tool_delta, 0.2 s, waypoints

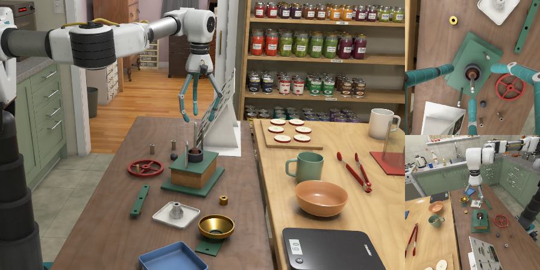R -2 448 1301, 0 100 -1, -94 0 34, 72, tips 0 -42 200, 36 21 200, -37 21 200. Base. Camera 700, 1 37 93, 100 -3 0

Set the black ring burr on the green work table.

R467520506500499500501t500500500i500500500m500500500 B500500500
